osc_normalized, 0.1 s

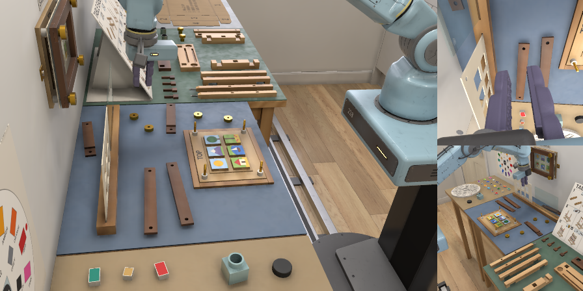R 730 -7 206, 8 1 -100, -97 -21 -8, 16. Base. Camera 715 882 640, -16 -81 -56, -99 15 6

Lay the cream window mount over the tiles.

[0.063, -0.028, -0.022, 0.002, 0.004, -0.084, 0.57, 0.000, 0.000, 0.000]
